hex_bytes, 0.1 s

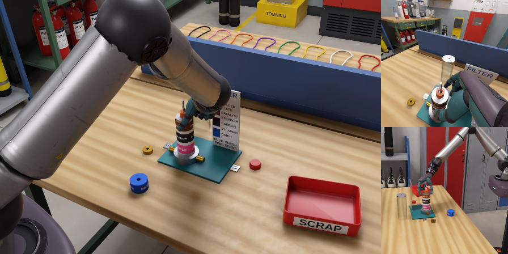R -37 618 893, -46 86 20, 39 0 92, 39, tips 15 10 125, 15 84 125, 6 44 74, -10 40 66, -21 39 60. Base. Camera 762, -3 59 81, 100 5 0

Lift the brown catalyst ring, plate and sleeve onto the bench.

7FC7FA80880080080096D800800800800800800800800800800800800800800800800800800
